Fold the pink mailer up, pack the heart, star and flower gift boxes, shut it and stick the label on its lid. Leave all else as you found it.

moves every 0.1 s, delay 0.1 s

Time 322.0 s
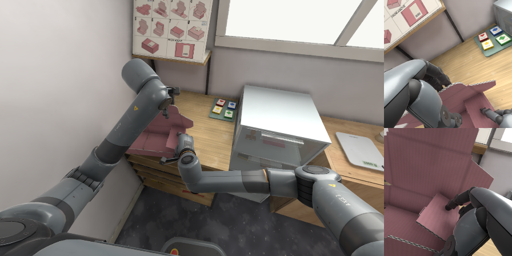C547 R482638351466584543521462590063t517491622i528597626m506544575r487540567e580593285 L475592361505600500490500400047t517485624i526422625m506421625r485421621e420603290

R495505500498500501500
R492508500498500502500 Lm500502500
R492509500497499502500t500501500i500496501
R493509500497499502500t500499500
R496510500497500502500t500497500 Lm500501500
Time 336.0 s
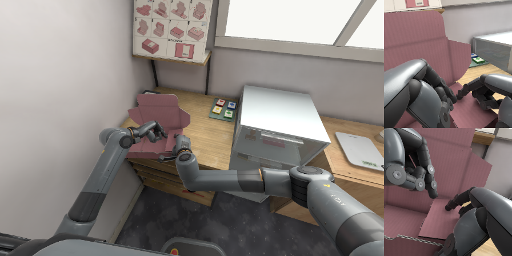C547 R478641352462585537521469593066t517487622i528596626m506543574r487540567e577594286 L466628357559580508476526406000t524457581i523453624m506456575r487460567e415619246

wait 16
L504511504
L509521505
L510523505500500499500e511505500
L507521505
L504518504
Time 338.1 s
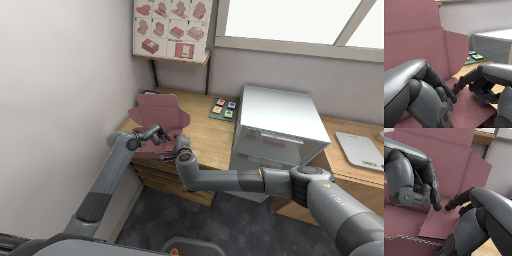C547 R478641352462585537521469593066t517487622i528596626m506543574r487540567e576594286 L470636358560580508476526406000t524457581i523453624m506456575r487460567e418621246

R500512500 L501515502499500500500
R504502499498496501500 L500510502
R511493499498493501500i500501500
R525490501497494501500i501511498m500500504e531483497
R537491503494495501500i501513497m500500499e537478494 L500501500
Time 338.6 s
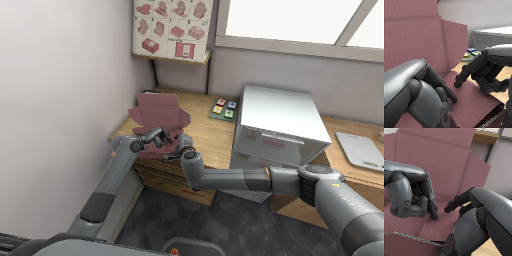C547 R484639350460586531515472595066t517487622i528595626m506543581r487540567e585590285 L471640358560580507476526406000t524457581i523453624m506456575r487460567e419621245

R537498506491497501500i501510498m500500496e532479494 Li500499500
R529506511488499502500m500500495e519483498
R514514517486501502500m500501496e502487506
R502519522485502501500 Li500499501
R493517520488502501500 Li500498501
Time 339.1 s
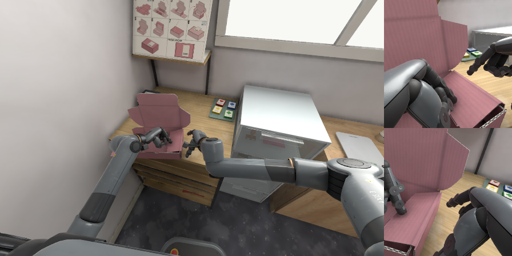C547 R495644357457589511514495599071t517487622i529605624m506544575r487540567e591582286 L471640358560580507476526406000t524457581i523453624m506456575r487460567e419621245

R489513516492501501500 L500503501500499500500i500499500
R487508510496501501500 L502510504500494500500
R488504505 L504517508500488500500i500501500
R492501502500500500500 L508519509500488500500i500497501
L512518508500490500500i500497501e521506496
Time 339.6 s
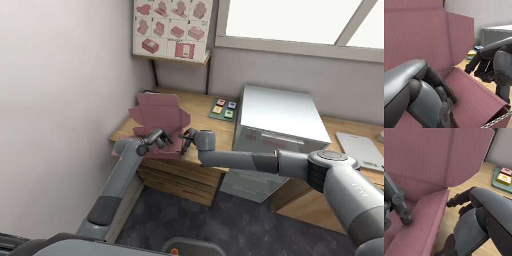C547 R490648362456589504515503599071t516487622i529605624m506544575r487540567e584582290 L472646361558580514489525404000t524456581i523455623m506456575r487460567e426623243

L515514506500493500500i500498501e512503498
L517508503501495500500i500497502e506502500
L517502501i500498501e502501501
L516498500500499500500e504501502
L518495500e508501502
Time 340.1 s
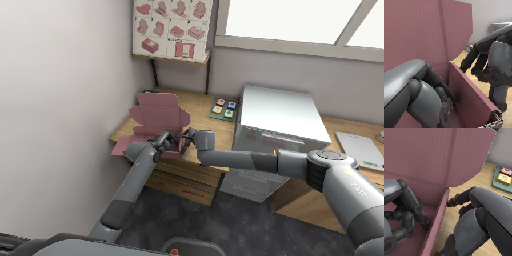C547 R490647362456590504515503599071t515487622i529606624m506544575r487540567e584582290 L479649362556580519497526403000t524456581i523453624m506456575r487460567e430624243

L518494499e505501503
Rt503501500 L512495499e501500502
R495501498500499500500t505501501 Le501500502
Rt506502501 L508496500
Rt507502501
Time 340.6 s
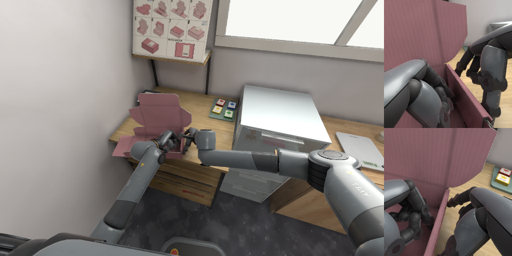C547 R491647362456590504516503599072t513486621i529605624m506544575r487540567e584582290 L482648362556581519497525403000t524456581i523454623m506456575r487460567e430624244

Rt508502501
R493501498
R491501498t509502501 L509499499
R489501498 L511501499i500497501
Rt509503501 L512505499
Rt510504501 L512510499
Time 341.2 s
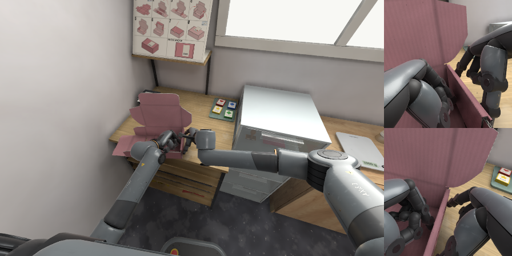C547 R491648362457590504516503599072t514486621i529605624m506544575r487540567e584582291 L482649363555581520497526403000t524457581i523454623m506456575r487460567e431624244

Rt511504501i500499500 L511515499
Rt511504501 L511519499
Rt512504501 L511515499i500496501
Ri500497501 Li500495502
Rt513503501i500495501
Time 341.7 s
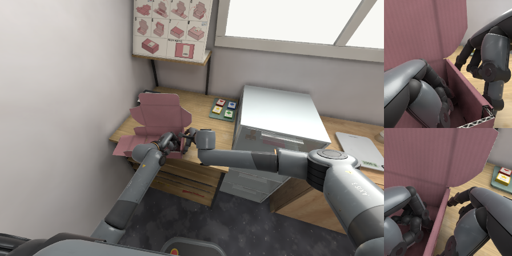C547 R491648362457590503515504599071t514488621i529607623m506544575r487540567e584582291 L482652363556581520497526404000t524457581i523454623m506456575r487460567e430624245

Ri499493502 Li500495502
Rt513503501i499492503
Rt514504501i499490503
Ri499489503 L511506499
Ri499488503 L509503498
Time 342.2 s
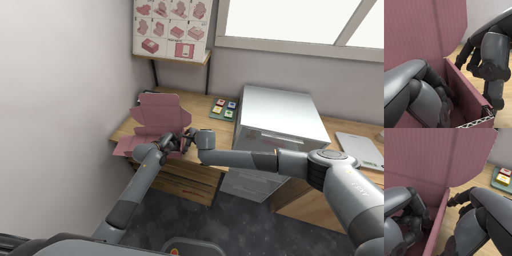C547 R491648362457590504515503599072t515487621i529606623m506544575r487540567e584582291 L482653363555581520497526403000t524456581i523454623m506456575r487460567e431624244

Rt515504501i499488503 L508500499
Ri499487503 L507497499
R488500497i499487503 L507493499
Ri499488503 L510490499
Rt510504501i499489502 L513489499
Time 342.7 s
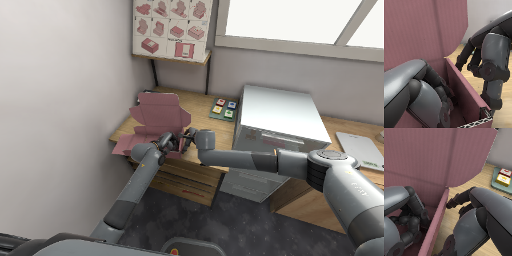C547 R491647362457590504515503599069t520486621i528600625m506544575r487540567e584582290 L480652362555581519497525403000t524456581i523454623m506456575r487460567e430624243

R491502497t508504501 L516487499
L516488500
Rt507504501i499494501 Li501494502
Rt507504501
Rt506504501 Li501492503
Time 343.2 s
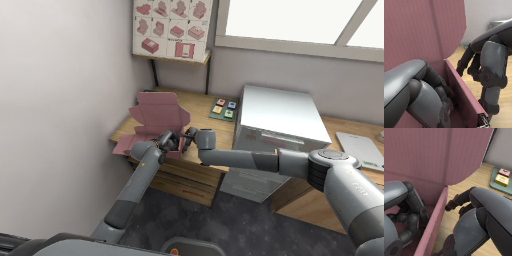C547 R492647362457590504516503599066t520488622i528595626m506544575r487540567e584582290 L481649362555581519497525403000t524456581i523456623m506456575r487460567e430624244

hold
Rt507502500i500495501
Rt507502500 L513496499
R487501496 L513499499i501492503
Ri500495501 L513502499
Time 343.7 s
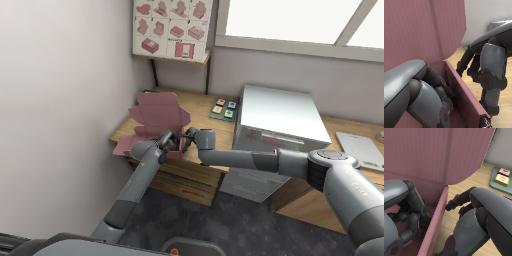C547 R492648362457590504516503599065t517489622i528597626m506544575r487540567e584582290 L481649362555581519497525403000t524456581i523455623m506456575r487460567e430624244

L513505499
L513507499
Rt510501501 L512508498
Ri500495501 L512510498i501491503
Rt511501501 L512512498i501490503
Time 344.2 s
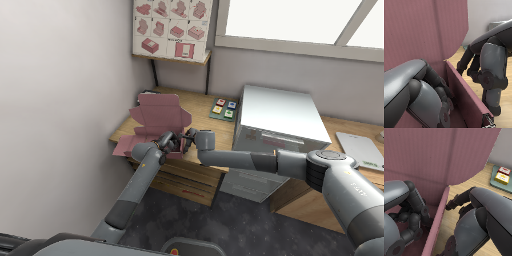C547 R492649362458591504517503599064t515490622i528597626m506544575r487540567e584582290 L482651363556581520497526404000t524456581i523455623m506456575r487460567e430624244

Rt512501500 L512512498i501489503
R486495497i499497500 Li501489503
Rt513500500 L512509499i501489503
Rt513501501 Li501489503
hold
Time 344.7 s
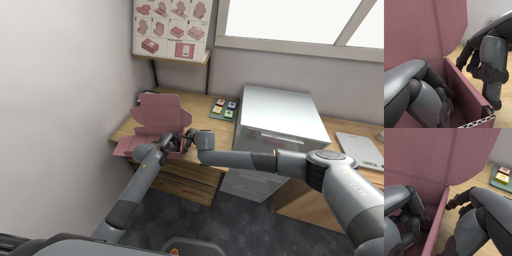C547 R492649362458591504516503599064t515491622i528598625m506544575r487540567e583582291 L482653363555581519497525403000t524457581i523454623m506456575r487460567e430624244

Rt514501501 Li501488503
Ri499495501 L511506499
Rt514500499 L510503499
Rt515499499i500494501 L509500499
Rt515500500 L508497499i501488503
